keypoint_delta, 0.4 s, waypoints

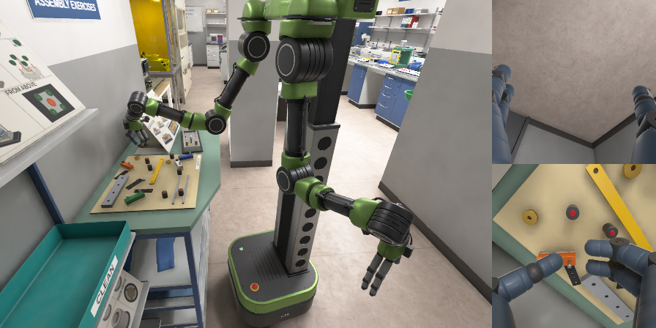R -516 527 1062, 2 100 1, 87 -1 -49, 21, tips 0 -20 129, 12 19 131, -12 19 131. L 399 600 428, 6 100 -4, 81 -2 59, 126, tips 0 75 145, 12 -74 147, -12 -74 147. Base. Camera 649, 1 51 86, 100 -2 0

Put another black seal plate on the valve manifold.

R442544427487499492502501505t500500500i500500500m500500500 L500500500500500500500500500 B500500500
